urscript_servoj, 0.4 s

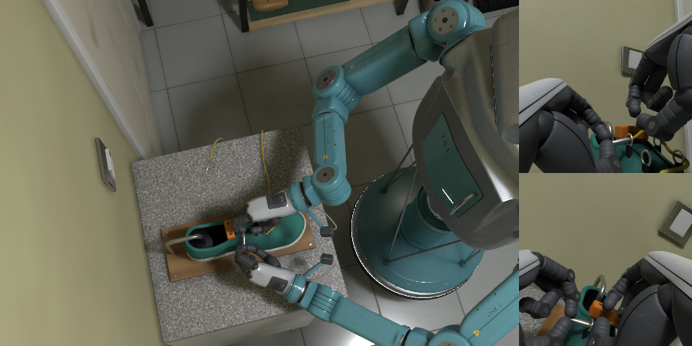R joints 54 10 -58 100 -16 -83 78, 607 -19 123, 55 14 -82, 82 -28 50, 4, tips 17 33 106, 18 60 108, 6 44 74. L joints 64 28 -85 74 72 28 34, 625 2 100, 33 -89 -31, -73 -3 -69, 0, tips 18 -39 106, 19 -53 108, 7 -44 63. Torso joints 302. Base. Camera 656 273 1400, -9 -30 -95, -94 33 -2
servoj([0.9399, 0.1678, -1.0113, 1.7438, -0.2831, -1.4475, 1.3601]) # right
rq_move(245) # right
set_thumb([0.017, 0.033, 0.106]) # right
set_index([0.018, 0.060, 0.108]) # right
set_middle([0.006, 0.044, 0.074]) # right
servoj([1.1174, 0.4902, -1.4786, 1.2853, 1.2535, 0.4830, 0.5964]) # left
rq_move(255) # left
set_thumb([0.018, -0.039, 0.106]) # left
set_index([0.019, -0.053, 0.108]) # left
set_middle([0.007, -0.044, 0.063]) # left
set_torso([0.302])
set_base([0.000, 0.000, 0.0000])

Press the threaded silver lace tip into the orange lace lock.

servoj([0.9398, 0.1673, -1.0035, 1.7474, -0.2740, -1.4488, 1.3606]) # right
set_thumb([0.017, 0.033, 0.107]) # right
set_index([0.018, 0.061, 0.108]) # right
set_middle([0.006, 0.043, 0.074]) # right
servoj([1.1909, 0.4910, -1.5711, 1.2052, 1.0527, 0.6085, 0.5846]) # left
set_thumb([0.018, -0.043, 0.104]) # left
set_index([0.020, -0.048, 0.105]) # left
